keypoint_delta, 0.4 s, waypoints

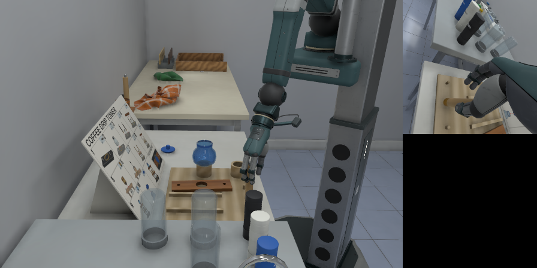R 158 476 879, 0 100 0, -56 0 -83, 42, tips 15 18 124, 24 75 125, 6 75 125. Base. Camera 600, 1 37 93, 100 -2 0

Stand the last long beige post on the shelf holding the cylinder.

R505499509503501502497501495t500500500i500499500m500499500 B500500500
